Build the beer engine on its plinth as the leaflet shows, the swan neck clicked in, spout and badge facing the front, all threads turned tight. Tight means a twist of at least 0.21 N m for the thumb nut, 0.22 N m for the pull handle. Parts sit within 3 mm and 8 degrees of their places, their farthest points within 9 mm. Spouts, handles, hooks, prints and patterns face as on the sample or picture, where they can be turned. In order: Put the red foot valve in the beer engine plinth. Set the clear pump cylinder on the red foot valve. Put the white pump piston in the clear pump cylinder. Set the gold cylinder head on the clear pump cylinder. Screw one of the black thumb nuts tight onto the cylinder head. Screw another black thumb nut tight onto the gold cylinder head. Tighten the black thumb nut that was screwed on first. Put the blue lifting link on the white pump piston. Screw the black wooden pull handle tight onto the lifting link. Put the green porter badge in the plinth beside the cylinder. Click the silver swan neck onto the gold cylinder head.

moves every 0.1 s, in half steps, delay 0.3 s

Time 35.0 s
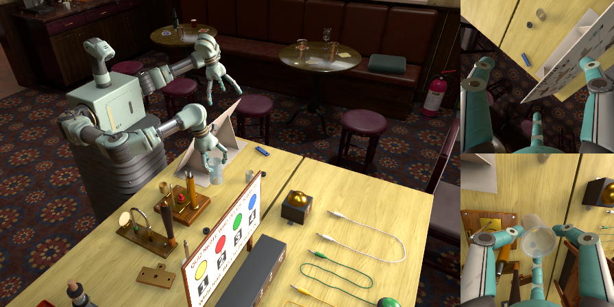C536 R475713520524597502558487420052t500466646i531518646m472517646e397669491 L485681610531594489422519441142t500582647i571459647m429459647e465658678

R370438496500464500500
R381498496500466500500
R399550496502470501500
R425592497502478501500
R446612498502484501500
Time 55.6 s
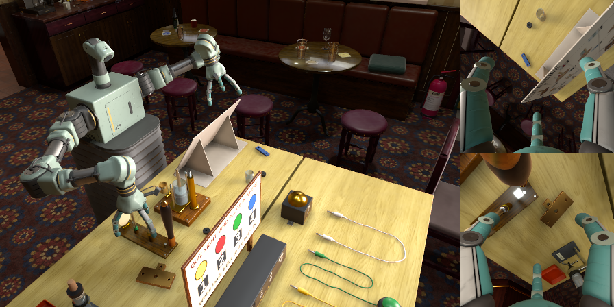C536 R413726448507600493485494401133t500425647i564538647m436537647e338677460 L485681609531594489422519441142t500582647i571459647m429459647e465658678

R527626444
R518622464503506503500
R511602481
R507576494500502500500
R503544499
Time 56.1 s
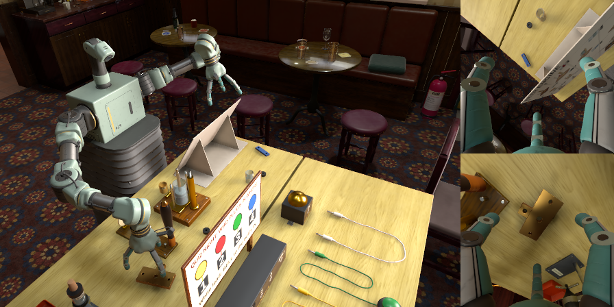C536 R421750431500600499475499403133t500425647i564538647m436537647e356686464 L485681610531594489422519441142t500582647i571459647m429459647e465658678

hold
hold
hold
hold
hold
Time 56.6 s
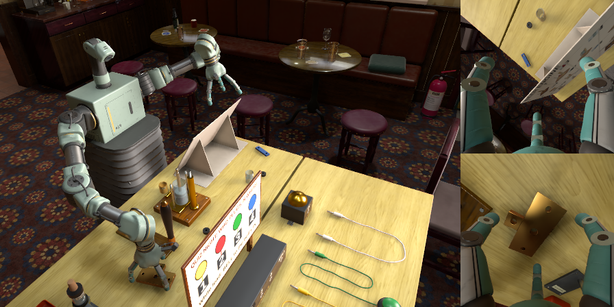C536 R422762429500600500474500403133t500425647i564538647m436537647e362694466 L485681610531594489422519441142t500582647i571459647m429459647e465658678

hold
R498496504
R499496506
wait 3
R497498503
R497508503
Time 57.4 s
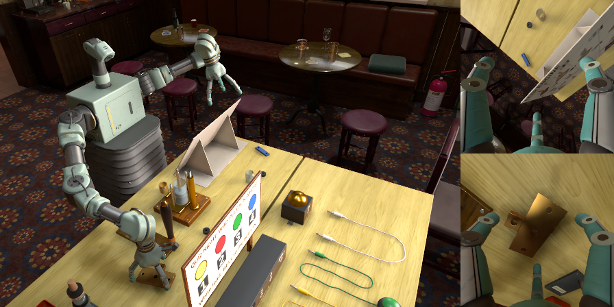C536 R422762429500600500474500403133t500425647i564538647m436537647e362694466 L485681610531594489422519441142t500582647i571459647m429459647e465658678

R497520503
R496530505
R496532505
R497524503
hold
hold
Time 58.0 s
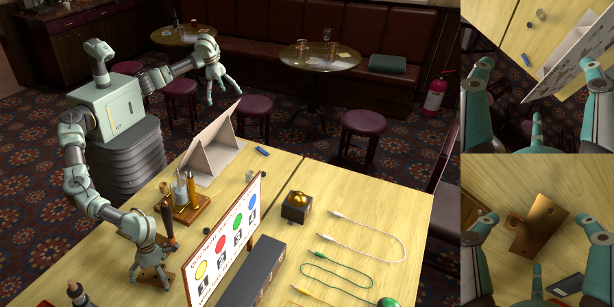C536 R422765430500600500474500403133t500425647i564538647m436537647e362696467 L485681610531594489422519441142t500582647i571459647m429459647e465658678

R498498504
hold
hold
Rt500504500i497498500m503498500
Rt500512500i490494500m510494500
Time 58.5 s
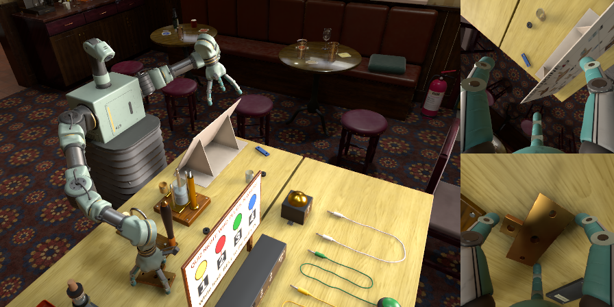C536 R422768430500600500474500403133t500425647i564538647m436537647e363698467 L485681610531594489422519441142t500582647i571459647m429459647e465658678

Rm510494500
Rt500508500i491494500m510494500
Rt500494500i490494500m499500500
Rt500498501i497497501m503497501
Rt500509502i490493501m514491501
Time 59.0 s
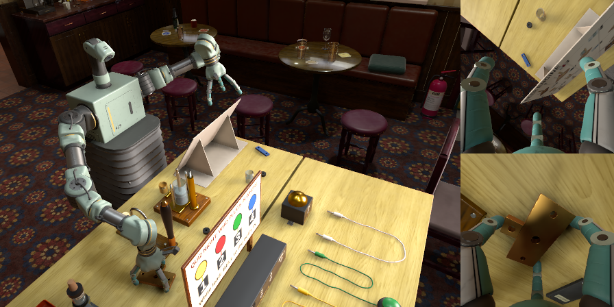C536 R422768430500600500474500403114t500434647i556533647m445532647e363698467 L485681610531594489422519441142t500582647i571459647m429459647e465658678

Rt500519501i479487499m526485499
Rt500521500i475485497m526484497
Rt500523500i477483495m523482495
Rt500531497i484481495m516481495
Rt500530498i490481496m510481496
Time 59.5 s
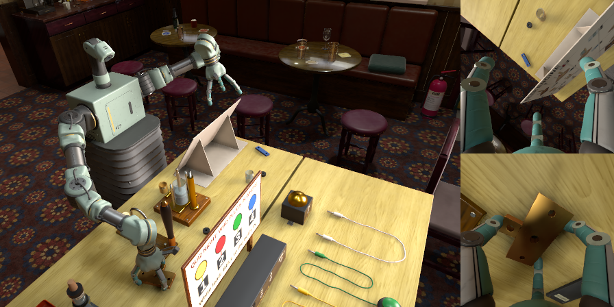C536 R422768430500600499474499403097t500433648i542529647m457529647e363697467 L485681610531594489422519441142t500582647i571459647m429459647e465658678

Rt500529498i485484495m516483495
hold
hold
Rt500528500i489482497m513482496
Ri489483497m513483496
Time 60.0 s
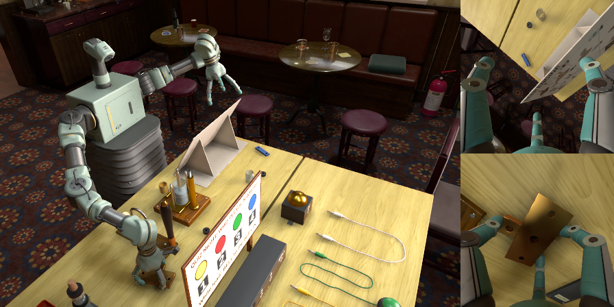C536 R422768430500600499474499403087t500433646i533528646m466528646e363698467 L485681610531594489422519441142t500582647i571459647m429459647e465658678

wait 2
R497480501e507500503
R497458501
R498420504
R498384505
R499348508500498500500
R499330513500496500500
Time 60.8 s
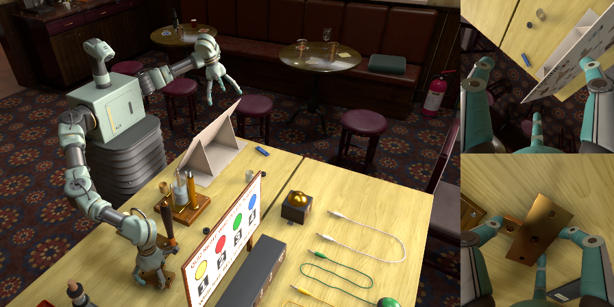C536 R422767430500600499474499403085t500434646i532529646m469529646e362697467 L485681609531594489422519441142t500582647i571459647m429459647e465658678

R501320518500494500500
R502318525502492501500
R503320532502490501500
R505322542502486501500
R507328558500478500500
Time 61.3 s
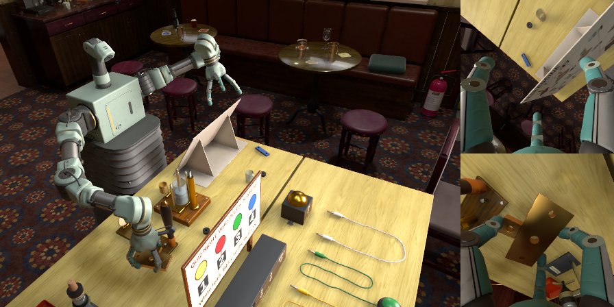C536 R422741431500600499476499403085t500434646i531529646m469529646e359683464 L485681609531594489422519441142t500582647i571459647m429459647e465658678

R509338577500470500500e516410523
R515366603500458500500i488483496m511482496
R520398630500448500500
R524436651500438500500
R526464666500432500500
